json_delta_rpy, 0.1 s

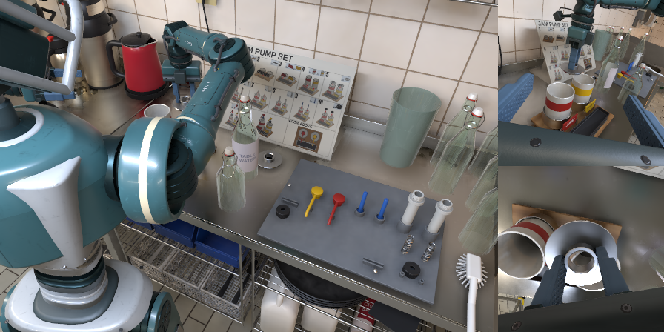R 585 -126 183, 0 1 -100, 4 -100 -1, 37. L 499 168 273, 24 -97 -10, -97 -24 -1, 110. Base. Camera -400 -401 819, 73 6 -68, 7 -100 0

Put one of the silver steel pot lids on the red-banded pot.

{"right": {"position": {"x": 0.2, "y": 12.2, "z": -1.1}, "rotation": {"roll": -0.1, "pitch": -0.1, "yaw": 0.7}, "grip": 0.00}}
